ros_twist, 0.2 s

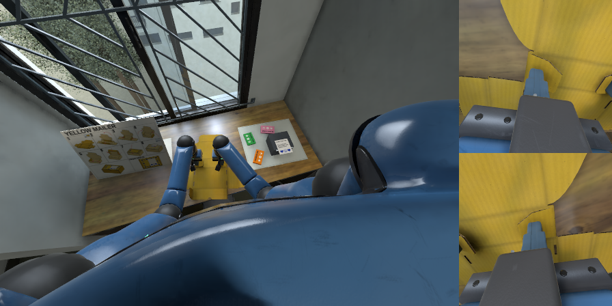R 445 -89 19, 1 3 -100, -29 -96 -3, 0. L 485 50 26, -1 -3 -100, -29 -96 3, 0. Base. Camera 86 -20 865, 43 -14 -89, -31 -95 0

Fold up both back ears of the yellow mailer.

right_twist: {linear: {x: 0.005, y: 0.000, z: 0.013}, angular: {x: 0.00, y: 0.00, z: 0.00}}
right_gripper: {position: 0.000}
left_twist: {linear: {x: -0.004, y: -0.010, z: -0.040}, angular: {x: 0.00, y: 0.00, z: 0.00}}
left_gripper: {position: 0.000}
cmd_vel: {linear: {x: 0.000, y: 0.000}, angular: {z: 0.00}}
